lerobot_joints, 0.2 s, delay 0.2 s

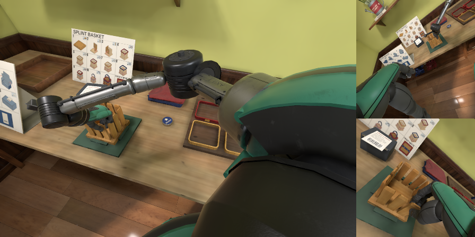R joints 82 22 -97 85 48 -102 126, 536 -112 115, 3 -3 -100, 49 -87 4, 3, tips 16 39 125, 24 57 126, 6 57 125, -10 43 56, -22 42 51. L joints -14 94 58 87 119 -103 -37, 361 457 487, 0 1 -100, -66 75 1, 96, tips 15 12 123, 21 -106 124, 4 -106 125, -13 -107 122, -28 -104 102. Torso joints 312. Base. Head -44 45. Camera 85 -56 567, 47 -49 -73, -69 -72 4
{"right_j1.pos": 82.4, "right_j2.pos": 21.6, "right_j3.pos": -96.5, "right_j4.pos": 85.0, "right_j5.pos": 48.4, "right_j6.pos": -101.5, "right_j7.pos": 126.1, "right_grip.pos": 3, "right_thumb_x.pos": 15.8, "right_thumb_y.pos": 38.8, "right_thumb_z.pos": 124.5, "right_index_x.pos": 23.6, "right_index_y.pos": 56.6, "right_index_z.pos": 125.9, "right_middle_x.pos": 5.6, "right_middle_y.pos": 56.7, "right_middle_z.pos": 124.9, "right_ring_x.pos": -9.9, "right_ring_y.pos": 43.3, "right_ring_z.pos": 55.6, "right_little_x.pos": -21.9, "right_little_y.pos": 41.9, "right_little_z.pos": 51.1, "left_j1.pos": -13.8, "left_j2.pos": 93.5, "left_j3.pos": 57.8, "left_j4.pos": 86.6, "left_j5.pos": 118.9, "left_j6.pos": -103.1, "left_j7.pos": -36.6, "left_grip.pos": 100, "left_thumb_x.pos": 15.0, "left_thumb_y.pos": 12.0, "left_thumb_z.pos": 123.1, "left_index_x.pos": 21.1, "left_index_y.pos": -105.7, "left_index_z.pos": 124.2, "left_middle_x.pos": 4.0, "left_middle_y.pos": -106.2, "left_middle_z.pos": 125.3, "left_ring_x.pos": -12.5, "left_ring_y.pos": -106.9, "left_ring_z.pos": 121.5, "left_little_x.pos": -28.1, "left_little_y.pos": -104.4, "left_little_z.pos": 102.2, "t1.pos": 311.6, "forward.pos": 0.0, "left.pos": 0.0, "turn_left.pos": 0.0, "pan.pos": -43.8, "tilt.pos": 44.6}

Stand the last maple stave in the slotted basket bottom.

{"right_j1.pos": 82.3, "right_j2.pos": 21.7, "right_j3.pos": -96.6, "right_j4.pos": 85.1, "right_j5.pos": 48.4, "right_j6.pos": -101.5, "right_j7.pos": 126.1, "right_grip.pos": 10, "right_thumb_x.pos": 15.7, "right_thumb_y.pos": 35.2, "right_thumb_z.pos": 124.7, "right_index_x.pos": 23.8, "right_index_y.pos": 59.3, "right_index_z.pos": 125.8, "right_middle_x.pos": 5.7, "right_middle_y.pos": 60.5, "right_middle_z.pos": 125.1, "right_ring_x.pos": -10.0, "right_ring_y.pos": 43.5, "right_ring_z.pos": 55.4, "right_little_x.pos": -21.6, "right_little_y.pos": 41.9, "right_little_z.pos": 51.1, "left_j1.pos": -13.8, "left_j2.pos": 93.5, "left_j3.pos": 57.8, "left_j4.pos": 86.6, "left_j5.pos": 118.9, "left_j6.pos": -103.1, "left_j7.pos": -36.6, "left_grip.pos": 100, "left_thumb_x.pos": 15.0, "left_thumb_y.pos": 12.0, "left_thumb_z.pos": 123.1, "left_index_x.pos": 21.1, "left_index_y.pos": -105.7, "left_index_z.pos": 124.2, "left_middle_x.pos": 4.0, "left_middle_y.pos": -106.2, "left_middle_z.pos": 125.3, "left_ring_x.pos": -12.5, "left_ring_y.pos": -106.9, "left_ring_z.pos": 121.5, "left_little_x.pos": -28.1, "left_little_y.pos": -104.4, "left_little_z.pos": 102.2, "t1.pos": 311.5, "forward.pos": 0.0, "left.pos": 0.0, "turn_left.pos": 0.0, "pan.pos": -43.8, "tilt.pos": 44.6}
